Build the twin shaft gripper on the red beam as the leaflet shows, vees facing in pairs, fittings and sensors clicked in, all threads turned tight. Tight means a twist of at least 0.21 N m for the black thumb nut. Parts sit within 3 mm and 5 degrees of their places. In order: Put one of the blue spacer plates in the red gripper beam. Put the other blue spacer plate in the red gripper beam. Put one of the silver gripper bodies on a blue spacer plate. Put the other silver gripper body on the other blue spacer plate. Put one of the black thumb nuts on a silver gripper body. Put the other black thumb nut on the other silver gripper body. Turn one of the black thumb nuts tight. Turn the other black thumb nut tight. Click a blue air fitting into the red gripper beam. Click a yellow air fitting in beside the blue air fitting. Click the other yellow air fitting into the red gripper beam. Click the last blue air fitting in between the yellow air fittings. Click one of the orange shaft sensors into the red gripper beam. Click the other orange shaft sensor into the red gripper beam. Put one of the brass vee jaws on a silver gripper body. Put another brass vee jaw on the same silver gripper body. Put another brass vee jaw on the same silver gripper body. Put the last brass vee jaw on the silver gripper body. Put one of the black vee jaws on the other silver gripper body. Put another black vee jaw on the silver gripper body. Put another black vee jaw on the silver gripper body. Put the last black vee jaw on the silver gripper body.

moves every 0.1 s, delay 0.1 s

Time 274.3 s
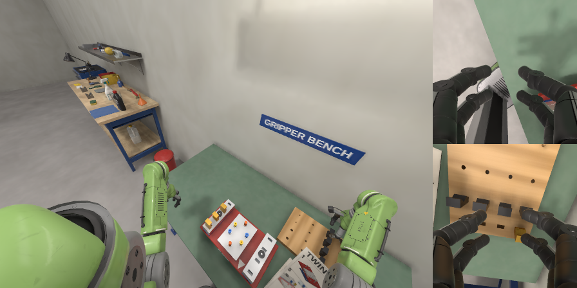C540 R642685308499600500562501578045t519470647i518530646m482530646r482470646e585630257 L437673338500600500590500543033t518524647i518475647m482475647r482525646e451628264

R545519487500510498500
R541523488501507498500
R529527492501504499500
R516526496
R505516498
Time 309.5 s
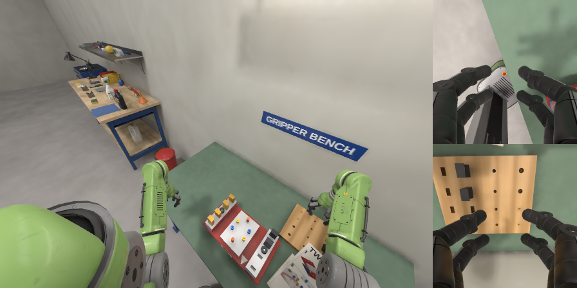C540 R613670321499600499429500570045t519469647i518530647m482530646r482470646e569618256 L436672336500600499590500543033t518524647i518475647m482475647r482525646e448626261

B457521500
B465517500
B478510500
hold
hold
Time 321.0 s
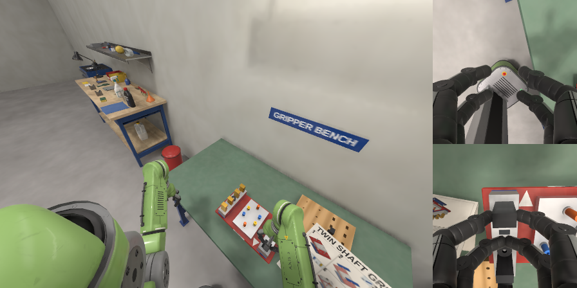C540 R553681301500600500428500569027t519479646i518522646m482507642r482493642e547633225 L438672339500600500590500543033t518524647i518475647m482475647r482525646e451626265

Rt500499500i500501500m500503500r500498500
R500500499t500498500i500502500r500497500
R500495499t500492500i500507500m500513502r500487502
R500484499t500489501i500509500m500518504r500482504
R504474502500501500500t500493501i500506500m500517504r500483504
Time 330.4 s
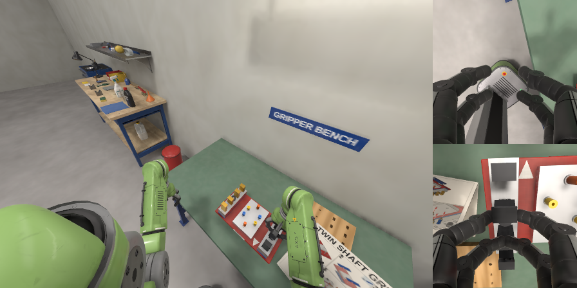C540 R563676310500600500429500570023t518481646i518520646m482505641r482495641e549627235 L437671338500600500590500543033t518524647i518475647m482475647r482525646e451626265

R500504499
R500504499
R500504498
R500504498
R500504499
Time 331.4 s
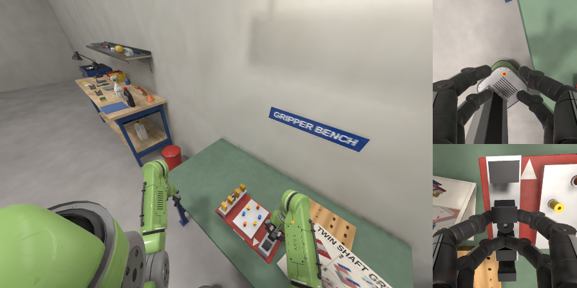C540 R563681310500600500429500570023t518481646i518520646m482505641r482495641e549630235 L437671338500600500590500543033t518524647i518475647m482475647r482525646e451626265

Rt500516494i500476491m500486493r500514493
Rt501500500i500499500m500499500r500501500
Rt500499500i500501500m500501500r500499500
Rt500499500i500501500m500501500r500499500
R500500499t500499499i500501499m500501499r500499499
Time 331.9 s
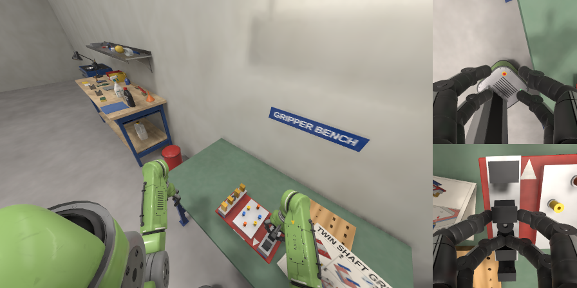C540 R563681310500600500429500570028t518478646i518522646m482507642r482493642e549630235 L437671339500600500590500543033t518524647i518475647m482475647r482525646e451626265

R500497499t500498500i500502500m500502500r500498500
R500488499t500490500i500508500m500515502r500485502
R498478499t500485501i500515500m500524504r500477504
R488468499t500481500i500518500m500529504r500472504
R477464500t500482500i500519500m500527502r500473502
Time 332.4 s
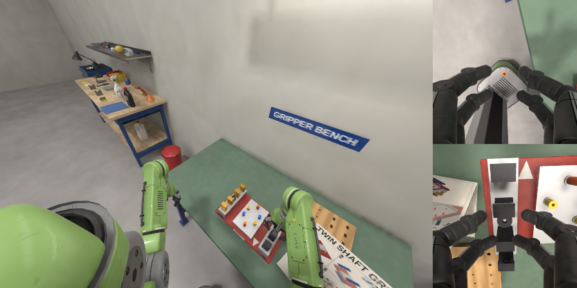C540 R560670310500600501429500570060t518461646i518537646m482531646r482469646e548626235 L437671338500600500590500543033t518524647i518475647m482475647r482525646e451626265

R464470502t500482500i500519500m500524501r500476501
R454480503t500482500i500519500m500522500r500478500
R449488503t500488500i500513500m500516500r500484500
R448494503t500495500i500507500e491495507
R448497503i500502500
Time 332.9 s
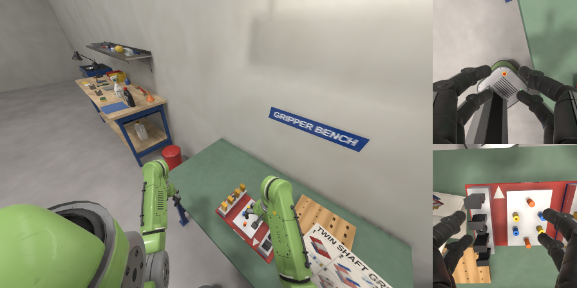C540 R534663312501600500429501570100t518442646i518558647m482557647r482443647e545622238 L438672339500600500590500543033t518524647i518475647m482475647r482525646e451627265

R448498503
R448500502
R449501502
R455501502
R462501502
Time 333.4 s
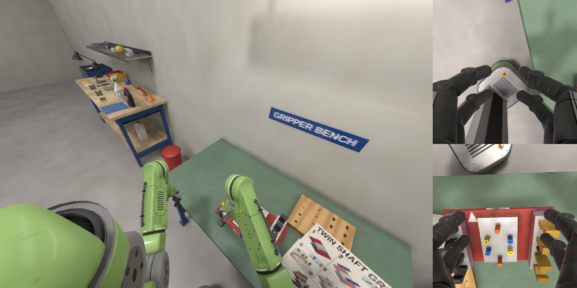C540 R508663314501600500429501570100t518442647i518558647m482557646r482442647e537623245 L438672338500600500590500543033t518524647i518475647m482475647r482525646e451627265

R473502501
R483503500
R492502500
R498500499
hold
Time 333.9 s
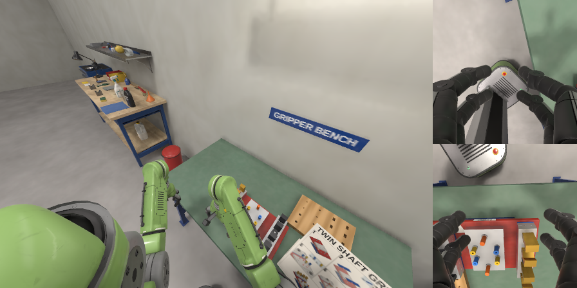C540 R501664315500600500429500570100t518442647i518558647m482557646r482442647e533624248 L438672338500600500590500543033t518524647i518475647m482475647r482525646e451627265

hold
hold
hold
hold
hold
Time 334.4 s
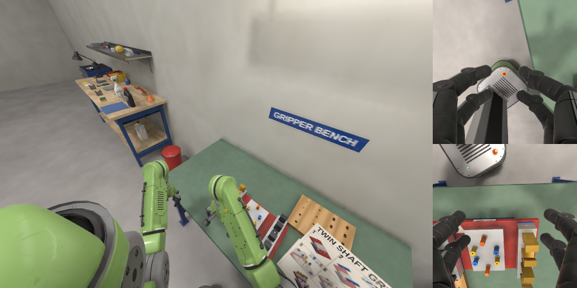C540 R501664315500600500429500570100t518442647i518558647m482557646r482442647e534624248 L438672338500600500590500543033t518524647i518475647m482475647r482525646e451627265

hold
hold
hold
hold
hold
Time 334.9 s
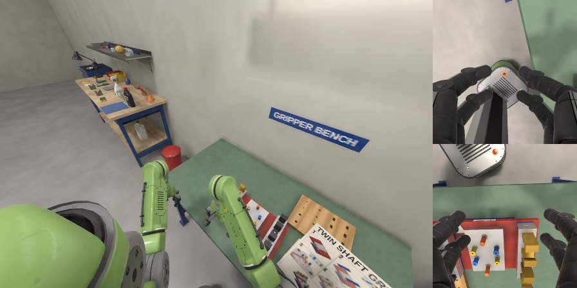C540 R501664315500600500429500570100t518442647i518558647m482557646r482442647e534624248 L438672338500600500590500543033t518524647i518475647m482475647r482525646e451627265

done
